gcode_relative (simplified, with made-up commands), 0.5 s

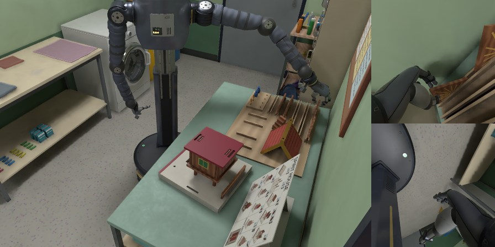R -156 -172 558, -63 68 -39, -27 -65 -71, 96, tips 15 -12 123, 21 106 124, 4 106 125, -13 107 122, -28 104 102. L 307 870 928, -26 23 -94, -52 -85 -6, 26, tips 15 -26 125, 24 -67 125, 6 -67 125, -10 -40 66, -22 -39 59. Base. Camera 1608 60 1821, -78 4 -62, 4 100 1

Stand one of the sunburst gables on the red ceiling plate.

T2 G91 G1 X-0.2 Y-0.5 Z-7.6 A0.0 B0.0 C0.0 S20.0
T2 M100 (thumb) 0.1 -4.9 0.0
T2 M100 (index) 0.0 5.6 -0.6
T2 M100 (middle) 0.0 4.8 -0.3
